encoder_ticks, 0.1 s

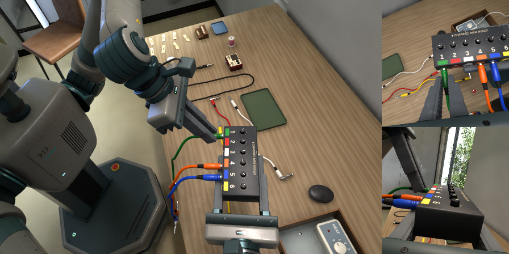R joints 93 20 -75 54 -11 75 -76, 704 38 1078, -29 96 1, 96 29 1, 70. L joints 148 13 -117 87 118 -82 78, 624 70 1106, 45 15 -88, 30 -95 -1, 11. Torso joints 453. Camera 777 -232 1601, -33 50 -80, 91 38 -14
3108,2278,1194,2657,1921,2898,1184,70,3730,2198,711,3034,3391,1113,2932,11,453

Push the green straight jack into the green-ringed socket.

3110,2264,1197,2632,1927,2944,1177,60,3731,2199,704,3038,3376,1121,2939,0,453
